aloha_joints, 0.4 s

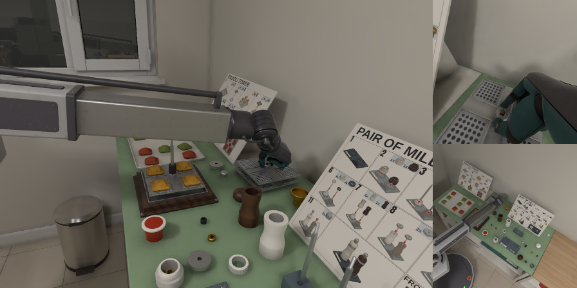R joints -12 83 300 34 -52 -12, 873 291 55, -18 42 -89, 94 33 -3, 2, tips 15 31 122, 16 64 123, 7 32 75, -8 29 68, -16 31 59. Torso joints 688. Base. Camera 651 -471 452, 6 92 -40, 100 -5 4
[-0.203, 1.446, 0.300, 0.588, -0.914, -0.207, 0.03, 0.015, 0.031, 0.122, 0.016, 0.064, 0.123, 0.007, 0.032, 0.075, -0.008, 0.029, 0.068, -0.016, 0.031, 0.059, 0.688, 0.000, 0.000, 0.000]

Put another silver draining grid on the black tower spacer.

[-0.201, 1.491, 0.284, 0.572, -0.951, -0.174, 0.00, 0.017, 0.044, 0.117, 0.017, 0.052, 0.119, 0.007, 0.032, 0.070, -0.008, 0.029, 0.063, -0.016, 0.031, 0.058, 0.688, 0.000, 0.000, 0.000]
